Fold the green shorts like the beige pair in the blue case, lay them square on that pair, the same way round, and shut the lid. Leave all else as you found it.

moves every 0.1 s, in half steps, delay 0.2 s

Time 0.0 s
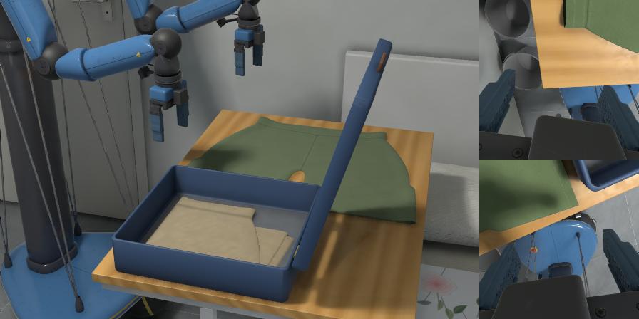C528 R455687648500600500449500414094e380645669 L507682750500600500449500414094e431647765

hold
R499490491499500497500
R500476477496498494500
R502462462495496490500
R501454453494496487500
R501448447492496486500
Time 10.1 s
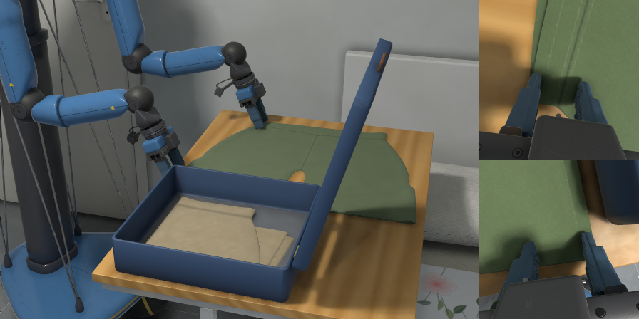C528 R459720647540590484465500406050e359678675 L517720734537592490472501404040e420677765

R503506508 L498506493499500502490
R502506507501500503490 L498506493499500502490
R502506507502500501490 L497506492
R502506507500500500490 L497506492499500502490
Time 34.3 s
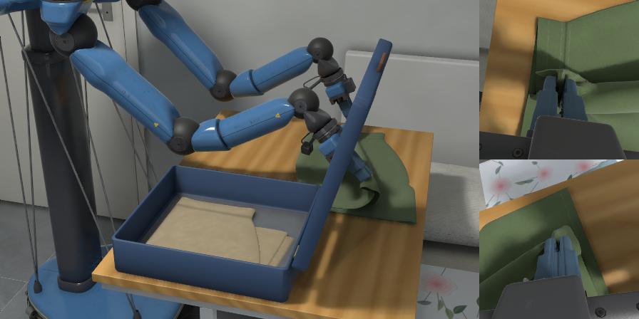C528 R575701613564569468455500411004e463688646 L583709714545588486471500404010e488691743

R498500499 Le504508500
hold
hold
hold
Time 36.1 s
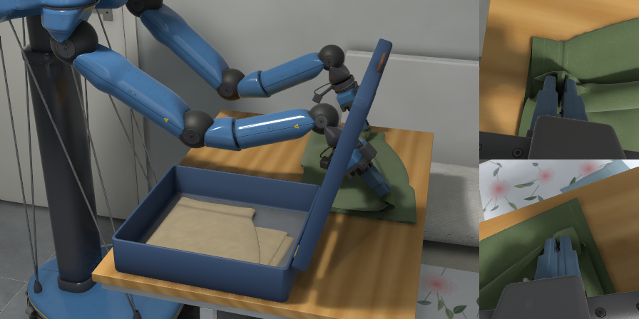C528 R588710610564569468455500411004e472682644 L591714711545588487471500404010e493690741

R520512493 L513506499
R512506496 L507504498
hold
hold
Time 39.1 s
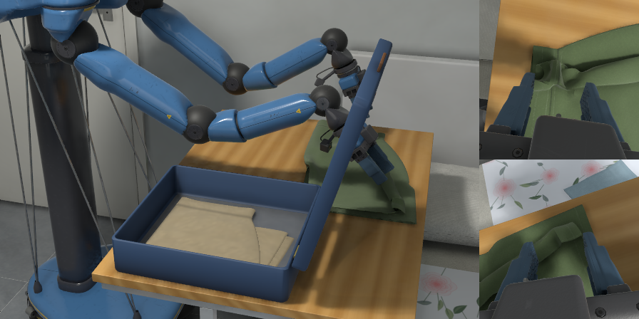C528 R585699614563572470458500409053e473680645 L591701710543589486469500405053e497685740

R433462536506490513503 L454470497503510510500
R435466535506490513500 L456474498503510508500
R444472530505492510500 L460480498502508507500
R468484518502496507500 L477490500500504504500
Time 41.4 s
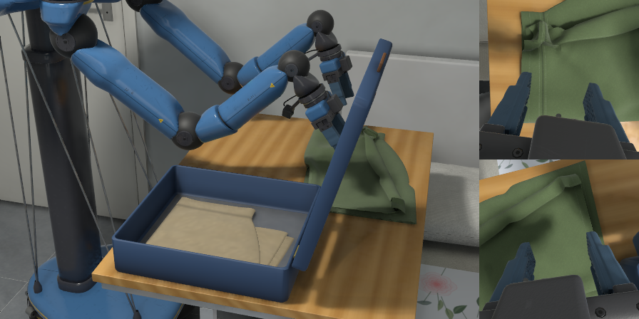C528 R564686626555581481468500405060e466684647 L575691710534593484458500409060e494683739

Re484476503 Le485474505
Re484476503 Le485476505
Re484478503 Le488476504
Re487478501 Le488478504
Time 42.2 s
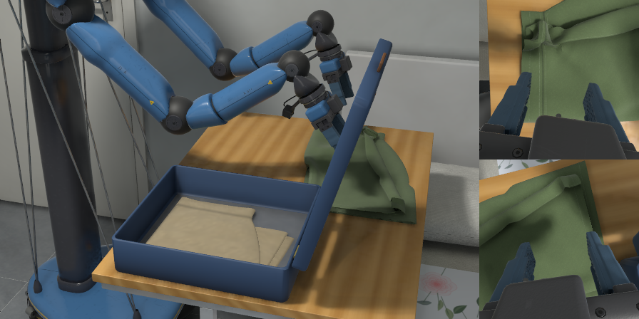C528 R564686625555581481468500405060e460674648 L575691710534593484458500409060e488673741

hold
hold
hold
hold
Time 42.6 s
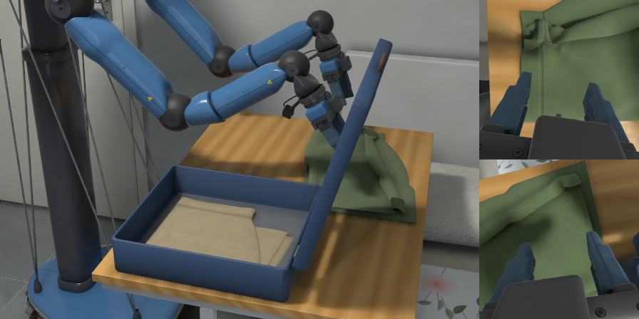C528 R564686625555581481468500405060e460672648 L575691710534593485458500409060e487672742

hold
R499498502 L501498503
R502498507 L500498506 B500500498
R505498510500498500500 L498500510500498500500 B500501496
R507498511 L499500513 B500501495
R507498515500498500500 L500498517500496500500 B501501493
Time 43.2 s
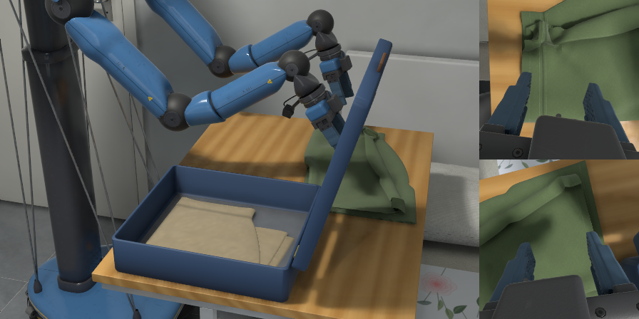C528 R564686626555581481468500405060e460672648 L575691710534593484458500409060e487672742

R508500518500496500500 L499498521500496500500 B501501491
R509500521500496500500 L498500523500496500500 B500501490
R512500526500494500500 L498500527500496500500 B500501489
R513498528501494498500 L497500531500494500500 B500502487
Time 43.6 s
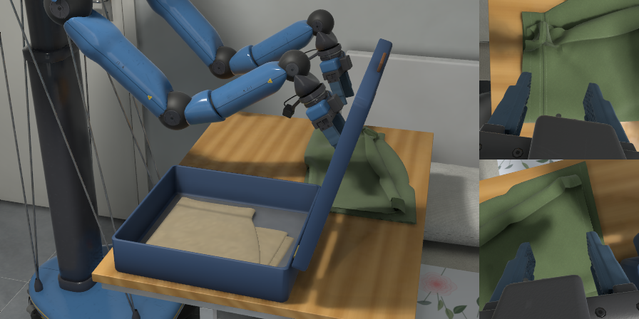C528 R564686626555581481468500405060e460671648 L576691710534593484459500409060e488672742

R516498532501494498500 L498498533500494500500 B500502485
R519500535500494500500 L499498536500494500500 B500502484
R518498537500494500500 L500500540500494500500 B501502483
R519498539500492500500 L499500542500492500500 B501502482
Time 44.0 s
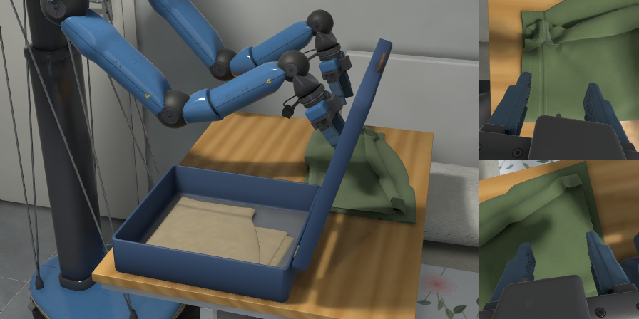C528 R564686626556581481468500405060e458670649 L575691710534593484458500409060e488674741

R520500542500492500500 L498500544502492501500 B501503481
R522500545500492500500 L497500546502492501500 B500503480
R521498546500492500500 L497498548500492500500 B500503479
R522498549500490500500 L496498550500490500500 B501502478
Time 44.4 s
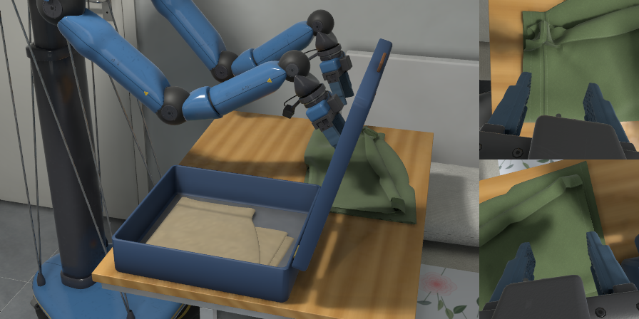C528 R564686626555581481468500405060e458668649 L576691710534593485458500409060e489676741

R523498547500490500500 L497500552500490500500 B501503477
R525500548500490500500 L499500553500492500500 B501503477
R526500550500490500500 L499500553500492500500 B501503477
R524498554500490500500 L497500554500490500500 B501503477
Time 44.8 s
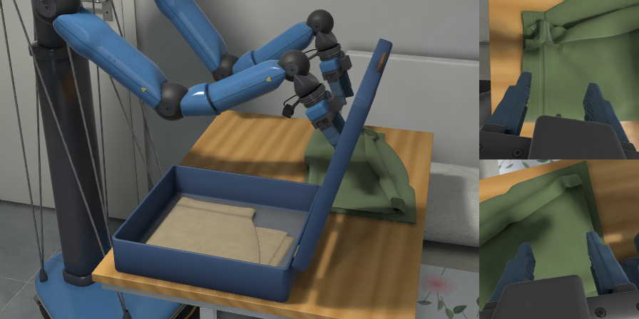C528 R564686626555581481468500405060e457665650 L575691710534593484459500409060e490678740

R523498552501492498500 L497500554500490500500 B500503476
R525498552501490498500 L497498554500490500500 B500503476
R524500550500490500500 L497498554502490501500 B501503476
R526498550500490500500 L498498555502490501500 B501503476
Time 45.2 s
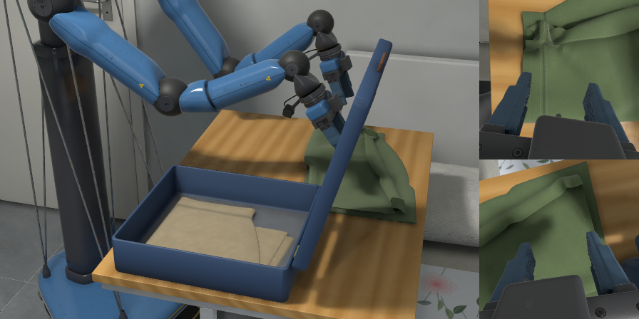C528 R564686626556581481468500405060e456663650 L576691710534593484458500409060e491680740

R526498550500490500500 L498502555500490500500 B501503476
R524500550500490500500 L497500552500490500500 B501503477
R522498549500492500500 L497498552500492500500 B500503478
R523498547500492500500 L498498551500492500500 B500503478
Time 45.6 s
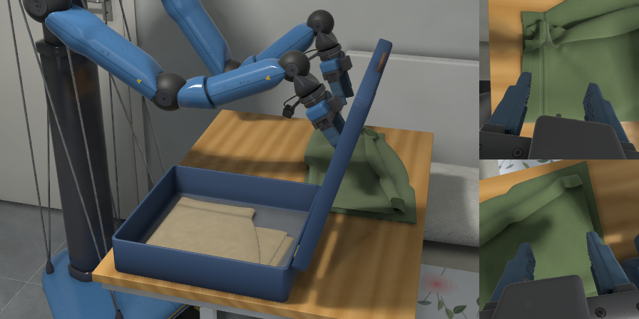C528 R564686626556581481468500405060e455659651 L576691710534593484459500409060e492682738

R521498546500492500500 L497500548500492500500 B501503479
R522498545500492500500 L497500546500492500500 B501503480
R521500540500492500500 L498502544502492501500 B500502480
R519500539500492500500 L497500542502492501500 B500502481
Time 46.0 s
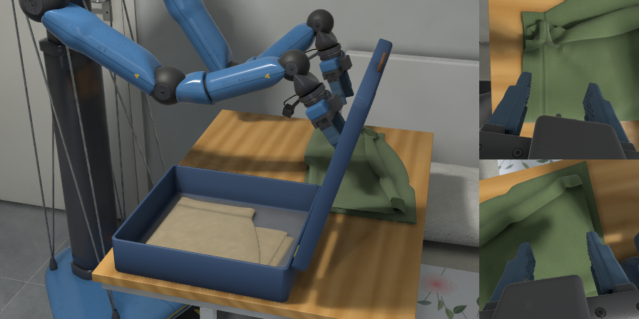C528 R564686626555581481468500405060e455656652 L576691710534593484458500409060e493683737

R518498537501492498500 L498498540500492500500 B501502483
R516498536501494498500 L498498538500494500500 B501502484
R516500532502494501500 L500500534500494500500 B500502485
R515500527500494500500 L499500530500494500500 B500502486
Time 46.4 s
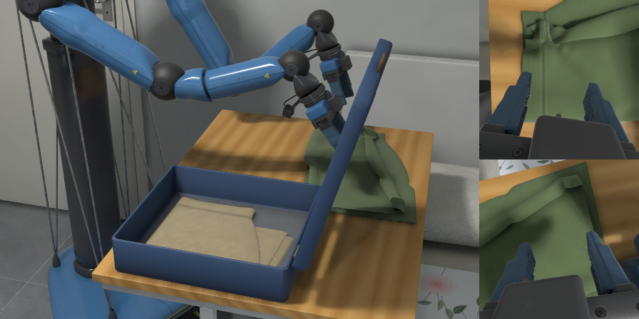C528 R564686626556581481468500405060e454653653 L575691710534593484459500409060e494684736

R513498527500494500500 L498498527500494500500 B501502488
R510498525 L498498523 B501501489
R508500518500498500500 L499500521500496500500 B500501491
R507500515500496500500 L497500518 B500501492
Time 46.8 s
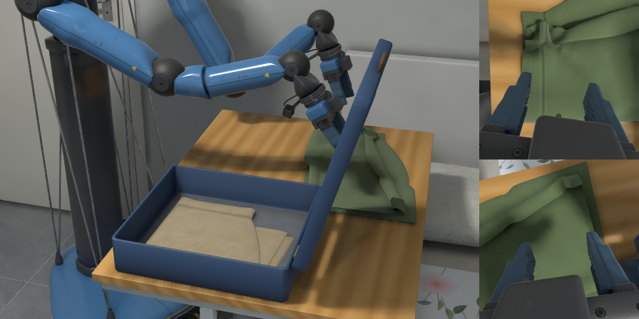C528 R564686626556581481468500405060e454650653 L576691710534593484459500409060e495685735

R506498513 L499498515500498500500 B500501494
R505498510 L500500511 B500501496
B500500498
R501498503 L499500502
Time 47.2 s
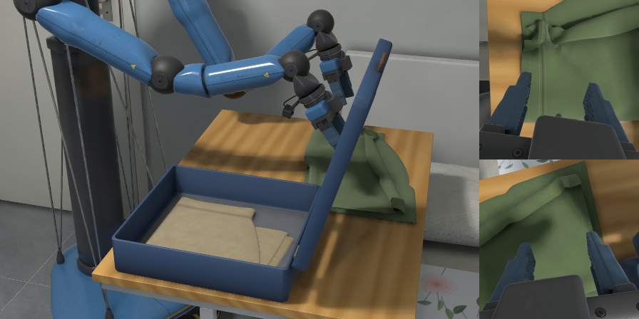C528 R564686626555581481468500405060e454649654 L576691710534593484458500409060e495686735

hold
hold
hold
hold
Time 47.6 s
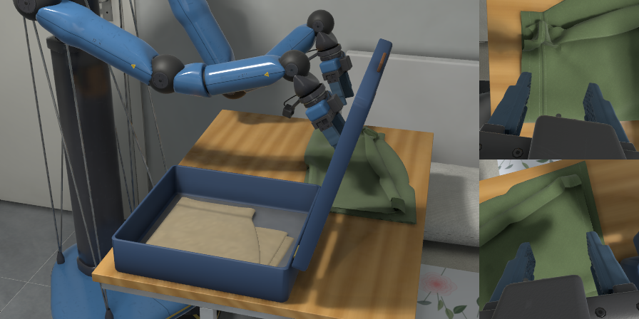C528 R564686626555581481468500405060e454649654 L575691710534593484458500409060e495686735

R483504511500496500500 L497508469500500500503
R466508521499492497500 L495518434501502503505
R456510526499492497500 L493522416
R453510529501490498500 L495524412502502501504
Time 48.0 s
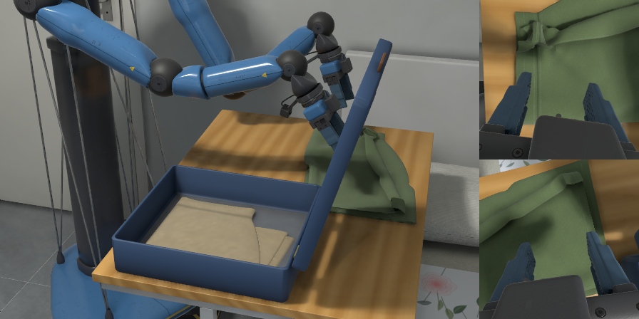C528 R561686627556581482469500405060e453651654 L575693705533593484458500409061e494686734

R452514531501490498500 L495526412
R451516533499490497500 L497528413499502502503
R453516534499490497500 L498530416499502502500
R454516532498490499500 L497530422499502502504
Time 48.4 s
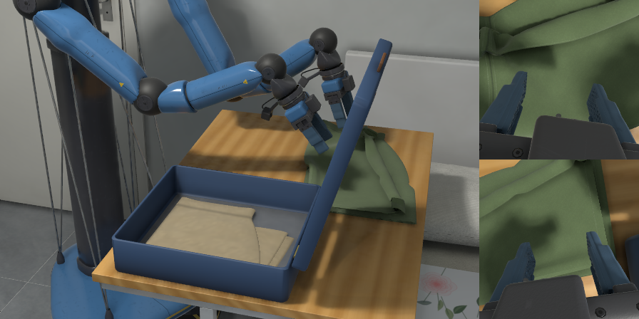C528 R551689634559580486476500403060e443665657 L574698686532594485457500410073e494685726

R456516530500490500500 L499530429499502502500
R459518529500492500500 L500530438501502503503
R464518527500492500500 L503530452
R469518527500492500500 L505530464
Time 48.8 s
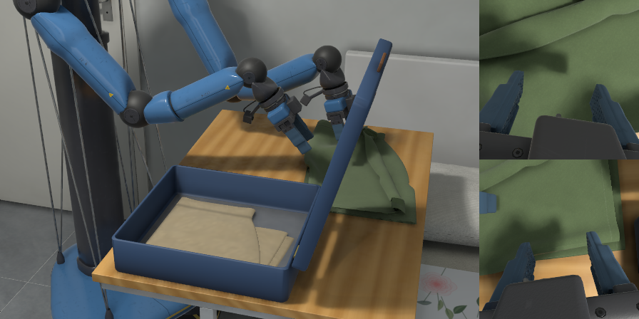C528 R541692641561579490484500401060e433675660 L574706669530594485455500410080e495682719

R474518529500494500500 L508528473500500500500
R478518530500496500500 L508526479
R482518530500496500500 L506526483499500502500
R486516527500496500500 L505524487
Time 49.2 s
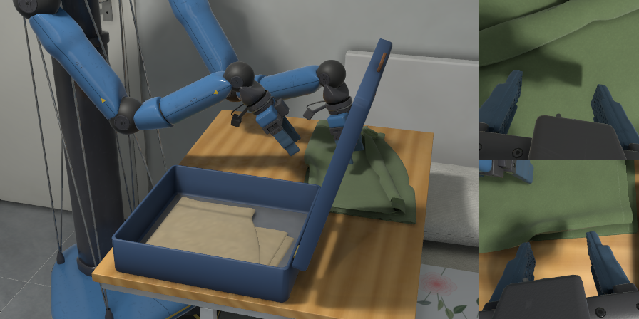C528 R534697647561579493489500401060e426681663 L575712661529595486455500411080e496680714

R490514522 L504518491
R493512519502498501500 L502516494502500501500
R496508511 L503508497
hold
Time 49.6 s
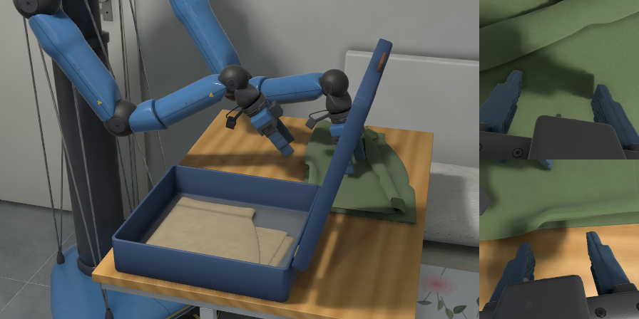C528 R532700653561579494491500400060e422683665 L576717658528595486455500411080e497679713

hold
hold
L504502500
L512504496
L517502494
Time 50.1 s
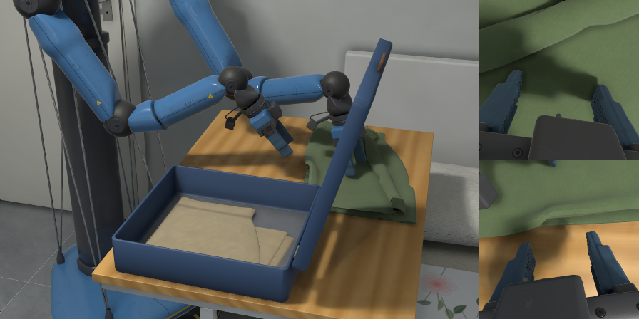C528 R531701653561579495492500400060e421684665 L577718658528595487455500411080e498678713

L519500494
L521500495498500499500
L524498494
L529498492499500497500
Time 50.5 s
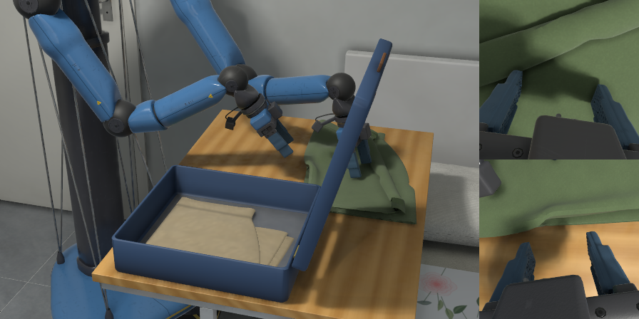C528 R531701653561579495492500400060e421684665 L581719657528595486455500411080e500676711

L531498491499500497500
L534498489498500495500
L534498489498500495500
L534498489498500495500
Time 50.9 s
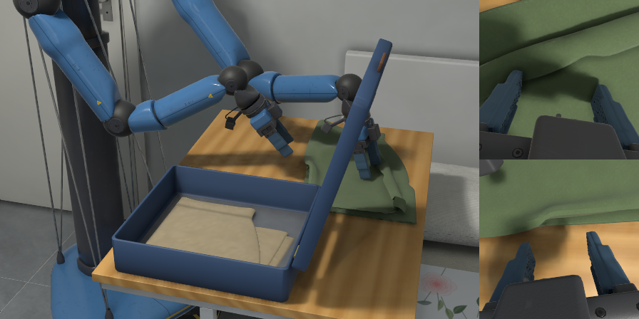C528 R531701653561579495492500400060e421684665 L587719655529595485455500411080e505672709

L536498490498500495500
L533500491498500495500
L533496491497500492500
L534496489495500492500
